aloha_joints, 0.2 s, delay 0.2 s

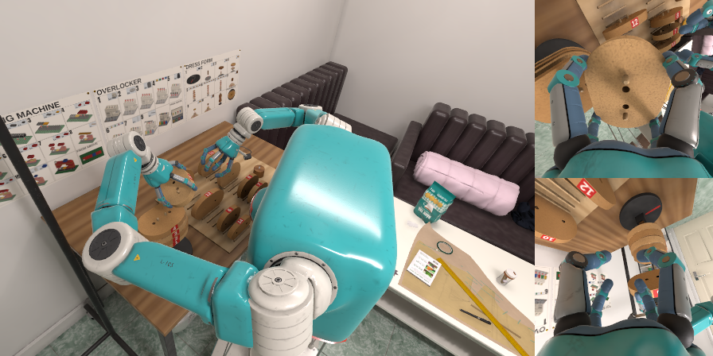R joints 19 69 -23 136 68 -60 -23, 385 -230 274, 42 51 -75, 3 82 57, 50, tips 0 -31 123, 32 0 123, 0 32 123, -33 0 123. L joints 76 12 -56 65 -84 85 -24, 436 -86 288, -31 -42 -85, 12 -91 40, 112, tips 0 66 123, 60 0 124, 0 -60 125, -66 0 123. Torso joints 527. Base. Camera 58 477 917, 13 -75 -65, -95 -28 13
[1.328, 0.203, -0.974, 1.138, -1.460, 1.482, -0.410, 0.89, 0.000, 0.066, 0.123, 0.060, 0.000, 0.124, 0.000, -0.060, 0.125, -0.066, 0.000, 0.123, 0.327, 1.196, -0.403, 2.374, 1.186, -1.050, -0.394, 0.40, 0.000, -0.031, 0.123, 0.032, 0.000, 0.123, 0.000, 0.032, 0.123, -0.033, 0.000, 0.123, 0.527, 0.000, 0.000, 0.000]

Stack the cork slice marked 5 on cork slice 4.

[1.385, 0.189, -1.022, 1.089, -1.485, 1.564, -0.695, 0.77, 0.000, 0.020, 0.120, 0.002, 0.004, 0.111, -0.003, -0.002, 0.112, 0.002, 0.003, 0.108, 0.360, 1.113, -0.494, 2.410, 1.027, -1.292, -0.060, 0.40, 0.000, -0.032, 0.123, 0.032, 0.000, 0.122, 0.000, 0.032, 0.123, -0.032, 0.000, 0.123, 0.528, 0.000, 0.000, 0.000]
